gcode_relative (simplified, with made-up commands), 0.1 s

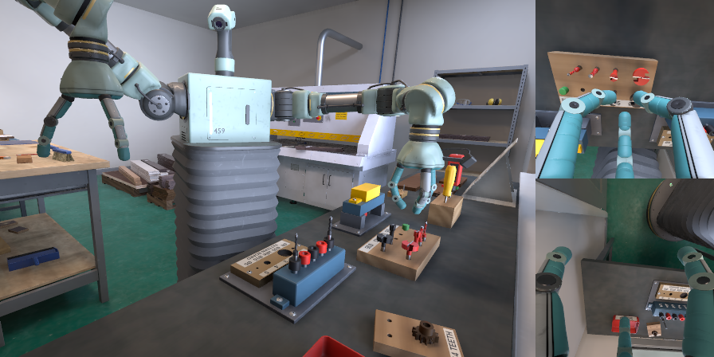R 381 -356 272, 0 0 -100, 0 100 0, 142, tips 0 -82 147, 71 41 147, -71 41 147. L 566 282 148, 0 -1 -100, 84 -54 0, 28, tips 0 22 146, 19 -11 147, -19 -11 147. Base. Camera 994 -314 345, -87 44 -22, 44 90 3

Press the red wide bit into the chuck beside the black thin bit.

T1 G91 G1 X0.1 Y0.5 Z0.1
T2 G91 G1 X0.2 Y2.9 Z-11.2 A0.0 B0.0 C0.0 S27.4
